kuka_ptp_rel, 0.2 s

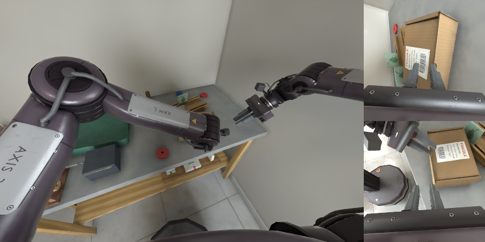R joints -25 119 12 99 -39 56 -132, 483 -312 169, 6 65 -76, 100 -8 1, 20. L joints 111 -12 -115 95 -60 -34 100, 520 -158 104, 76 -21 -61, -62 2 -78, 22. Torso joints 659. Base. Camera 136 -14 553, 70 -9 -71, -13 -99 0

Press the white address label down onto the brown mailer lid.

R: PTP_REL {A1 -0.10, A2 0.05, A3 0.07, A4 -0.05, A5 0.04, A6 0.02, A7 0.04}
L: PTP_REL {A1 -1.13, A2 2.14, A3 1.66, A4 -7.12, A5 3.23, A6 10.64, A7 -8.54}
